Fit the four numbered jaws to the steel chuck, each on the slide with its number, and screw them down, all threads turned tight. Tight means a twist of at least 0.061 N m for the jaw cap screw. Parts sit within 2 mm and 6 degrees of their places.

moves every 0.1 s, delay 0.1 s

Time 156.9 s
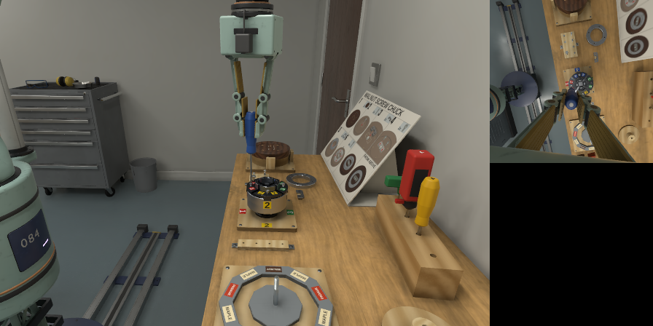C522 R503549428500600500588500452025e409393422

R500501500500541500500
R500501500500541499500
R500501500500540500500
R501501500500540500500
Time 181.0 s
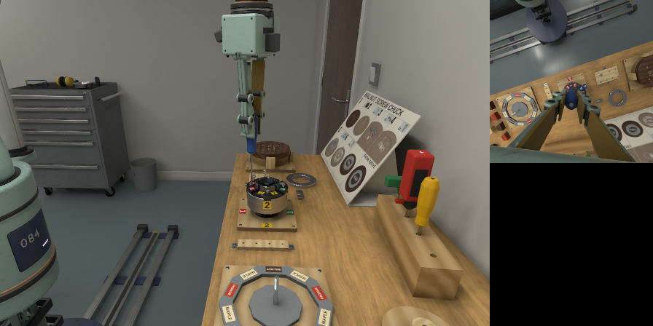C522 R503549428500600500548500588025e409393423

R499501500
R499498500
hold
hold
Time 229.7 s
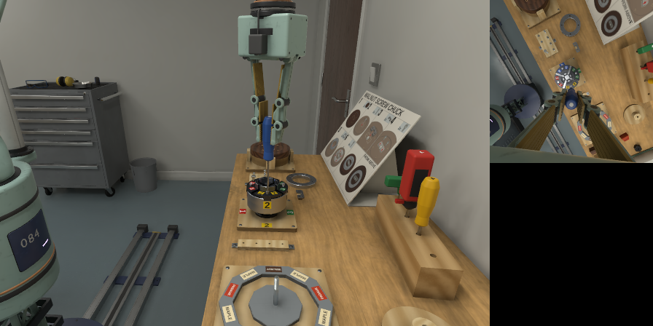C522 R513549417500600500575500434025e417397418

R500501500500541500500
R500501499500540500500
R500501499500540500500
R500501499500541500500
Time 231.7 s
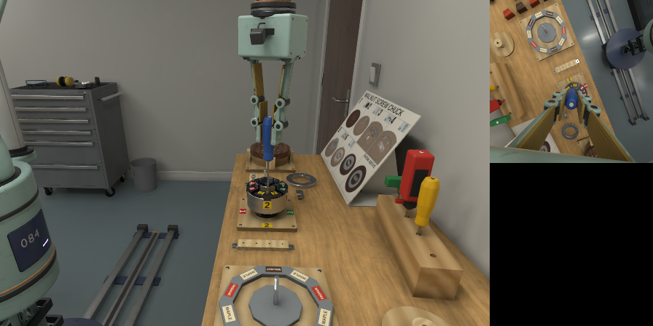C522 R513550417500600500426500568025e417397418

R500501500500540500500
R500501500500535500500
R500501500500529500500
R500501501499521500500
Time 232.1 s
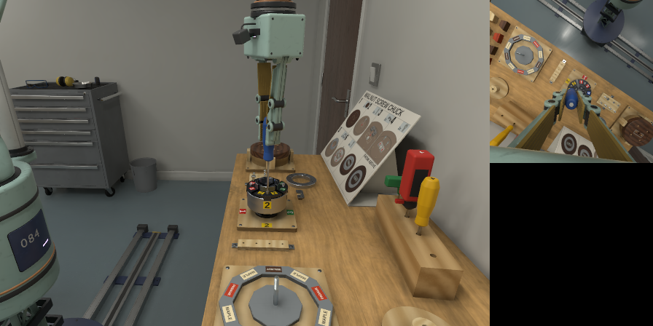C522 R513550417500600500471500596025e417397418

R500501500499513500500
R500501500500506500500
hold
hold
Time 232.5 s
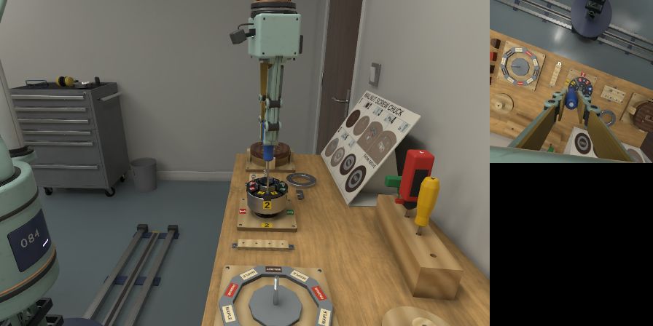C522 R513550417500600500484500599025e417397418

hold
R500497500499483500500
R500494500500466500500
R499494500500459500500
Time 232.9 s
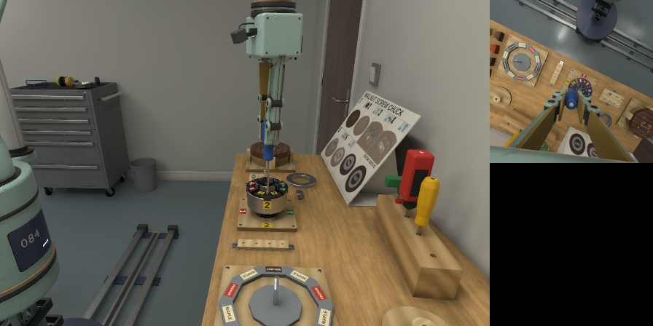C522 R513548417500600500460500592025e416397418

R500498499500459500500
R500500500500460500500
R500500500500460500500
R500499500500460500500
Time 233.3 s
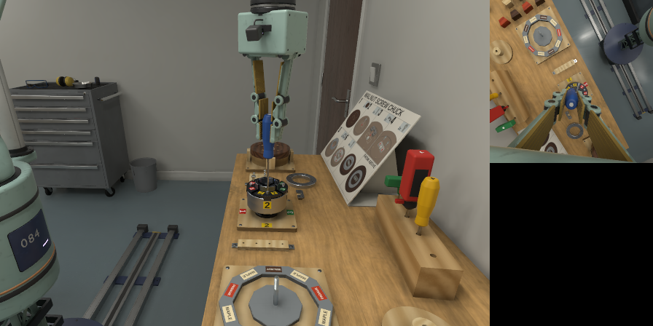C522 R513548417500600500418500558025e416397418

R501499500500460500500
R501500500500460500500
R500500500500459500500
R500500499500460500500
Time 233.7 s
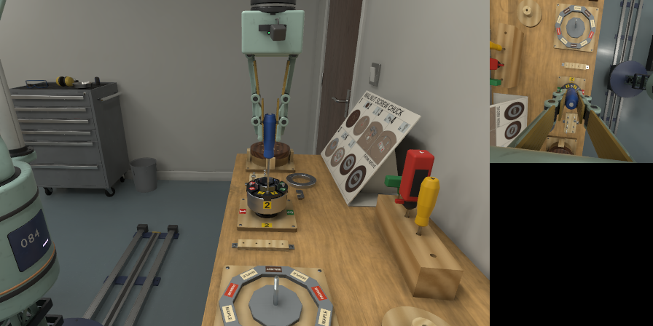C522 R513548417500600500400500492025e416397418

R500500500500460500500
R500500500500460500500
R500500500500460500500
R500499500500460500500
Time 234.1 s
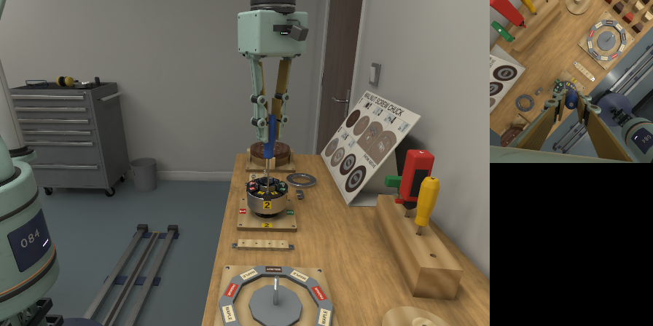C522 R513548417500600500423500436025e416397418

R501500500500459500500
R500500500500459500500
R500500500500460500500
R500499501499460500500
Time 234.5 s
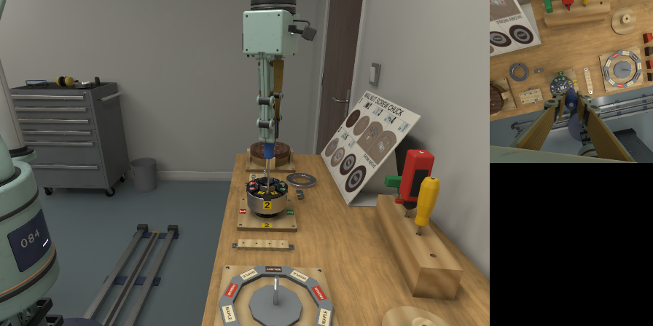C522 R513548417500600500474500403025e416397417

R500499501499460500500
R500500501500460500500
R500500500500460500500
R500500500500459500500
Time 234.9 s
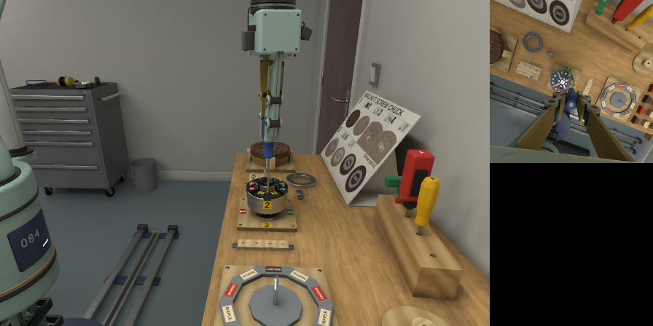C522 R513548417500600500527500404025e416397418

R500500500500459500500
R500500500500460500500
R500500500500460500500
R500500500500460500500
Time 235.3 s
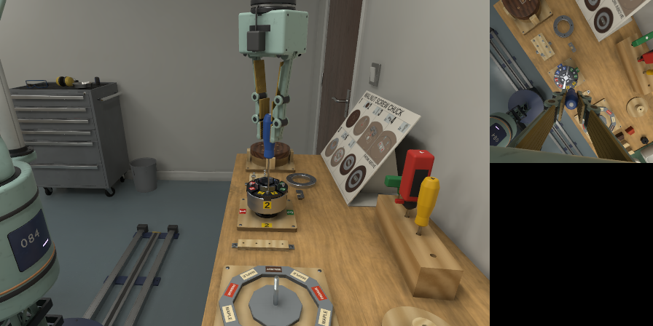C522 R513548417500600500578500437025e416397418

R500500500500460500500
R500500500500460500500
R499499500500459500500
R499499500500459500500
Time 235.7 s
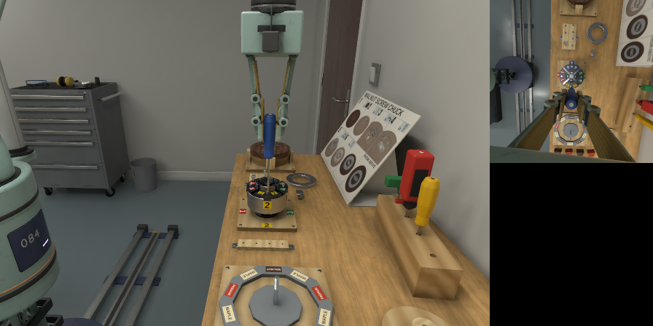C522 R513548417500600500600500494025e416397418

R499500500500460500500
R500500500500460500500
R500500500500460500500
R500500500500460500500
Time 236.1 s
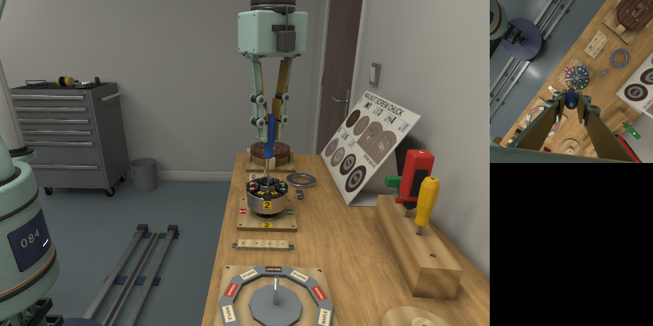C522 R513548417500600500581500559025e416397418

R500502500500462500500
R500504500500476500500
R500505500
hold
